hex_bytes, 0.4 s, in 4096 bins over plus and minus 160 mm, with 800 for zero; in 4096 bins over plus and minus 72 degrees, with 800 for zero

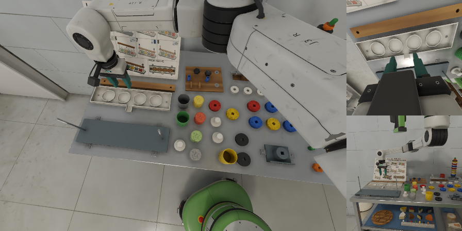R -213 449 316, 0 100 0, 99 0 -11, 46. Base. Head -24 69. Camera 582, 0 93 36, 100 0 0

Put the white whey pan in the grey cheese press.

7FA7FE878800800800818800800800800800
